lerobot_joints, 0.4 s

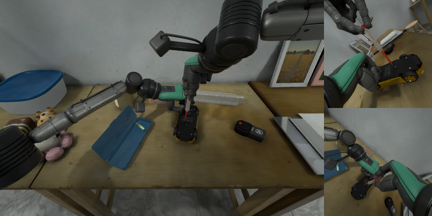R joints 137 38 -106 115 74 -68 75, 549 -41 180, 5 3 -100, 99 13 5, 3, tips 15 38 125, 24 55 125, 7 57 125, -10 43 56, -22 42 51. L joints 81 28 -67 74 118 -49 -63, 614 -48 51, 7 -47 -88, -9 88 -47, 0, tips 21 -44 80, 17 -50 125, 6 -44 74, -10 -40 66, -22 -38 60. Torso joints 121. Base. Head 5 25. Camera 222 7 418, 74 7 -67, 8 -100 -2
{"right_j1.pos": 137.2, "right_j2.pos": 37.7, "right_j3.pos": -106.4, "right_j4.pos": 114.9, "right_j5.pos": 74.3, "right_j6.pos": -67.8, "right_j7.pos": 75.1, "right_grip.pos": 3, "right_thumb_x.pos": 14.9, "right_thumb_y.pos": 38.0, "right_thumb_z.pos": 124.8, "right_index_x.pos": 23.7, "right_index_y.pos": 55.1, "right_index_z.pos": 125.0, "right_middle_x.pos": 6.8, "right_middle_y.pos": 56.5, "right_middle_z.pos": 125.4, "right_ring_x.pos": -10.3, "right_ring_y.pos": 42.8, "right_ring_z.pos": 56.2, "right_little_x.pos": -21.9, "right_little_y.pos": 41.9, "right_little_z.pos": 51.3, "left_j1.pos": 80.5, "left_j2.pos": 27.7, "left_j3.pos": -66.6, "left_j4.pos": 74.4, "left_j5.pos": 118.2, "left_j6.pos": -49.3, "left_j7.pos": -63.4, "left_grip.pos": 0, "left_thumb_x.pos": 20.8, "left_thumb_y.pos": -43.7, "left_thumb_z.pos": 80.4, "left_index_x.pos": 16.8, "left_index_y.pos": -50.3, "left_index_z.pos": 125.2, "left_middle_x.pos": 5.9, "left_middle_y.pos": -43.7, "left_middle_z.pos": 74.3, "left_ring_x.pos": -9.9, "left_ring_y.pos": -40.0, "left_ring_z.pos": 66.3, "left_little_x.pos": -22.0, "left_little_y.pos": -38.4, "left_little_z.pos": 59.8, "t1.pos": 121.2, "forward.pos": 0.0, "left.pos": 0.0, "turn_left.pos": 0.0, "pan.pos": 4.6, "tilt.pos": 24.6}

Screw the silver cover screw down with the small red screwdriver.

{"right_j1.pos": 127.3, "right_j2.pos": 46.6, "right_j3.pos": -99.1, "right_j4.pos": 107.1, "right_j5.pos": 100.1, "right_j6.pos": -51.8, "right_j7.pos": 8.1, "right_grip.pos": 0, "right_thumb_x.pos": 16.9, "right_thumb_y.pos": 49.1, "right_thumb_z.pos": 121.5, "right_index_x.pos": 22.1, "right_index_y.pos": 48.3, "right_index_z.pos": 122.4, "right_middle_x.pos": 6.5, "right_middle_y.pos": 51.6, "right_middle_z.pos": 123.3, "right_ring_x.pos": -10.6, "right_ring_y.pos": 42.2, "right_ring_z.pos": 55.7, "right_little_x.pos": -21.2, "right_little_y.pos": 41.0, "right_little_z.pos": 52.0, "left_j1.pos": 80.5, "left_j2.pos": 27.5, "left_j3.pos": -66.7, "left_j4.pos": 74.0, "left_j5.pos": 118.2, "left_j6.pos": -49.4, "left_j7.pos": -63.6, "left_grip.pos": 0, "left_thumb_x.pos": 20.8, "left_thumb_y.pos": -43.8, "left_thumb_z.pos": 80.3, "left_index_x.pos": 16.7, "left_index_y.pos": -53.7, "left_index_z.pos": 125.3, "left_middle_x.pos": 5.9, "left_middle_y.pos": -43.7, "left_middle_z.pos": 74.2, "left_ring_x.pos": -10.0, "left_ring_y.pos": -39.8, "left_ring_z.pos": 66.7, "left_little_x.pos": -22.0, "left_little_y.pos": -38.4, "left_little_z.pos": 60.2, "t1.pos": 121.4, "forward.pos": 0.0, "left.pos": 0.1, "turn_left.pos": 0.0, "pan.pos": 4.5, "tilt.pos": 24.6}
